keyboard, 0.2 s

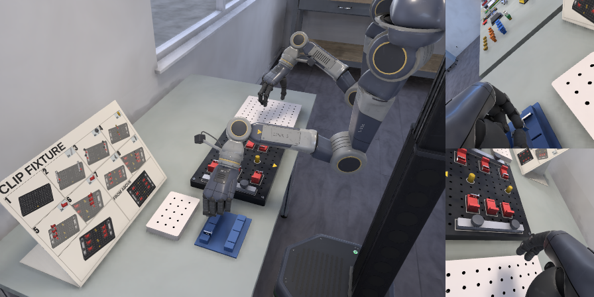R 208 611 1166, 0 100 0, -85 0 -52, 80, tips 15 -1 124, 24 94 125, 6 94 125, -10 40 66, -21 39 59. L -19 669 614, -4 99 -11, 38 12 92, 0, tips 17 -37 105, 19 -52 108, 7 -44 69, -10 -41 61, -21 -40 55. Base. Camera 709, 1 59 81, 100 -1 0

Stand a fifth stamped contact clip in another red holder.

L> d6 r20 w22 e9
